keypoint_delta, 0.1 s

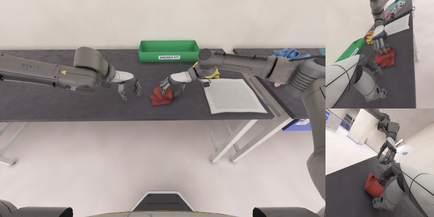R 35 451 494, -37 93 -3, -92 -37 -8, 47, tips 14 20 134, 25 83 135, 7 83 136, -11 83 131. L -149 406 436, 0 100 0, -74 0 -67, 40, tips 14 -23 134, 25 -79 136, 7 -79 135, -11 -79 132. Base. Head 0 49. Camera 479, 0 75 66, 100 0 0

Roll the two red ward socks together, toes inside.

R498501500493497500508503501t501504500i500495500m500495500r500496500 L500500500503500503497500497t500500500i500501500m500499500r500499501 B500500500 E500500
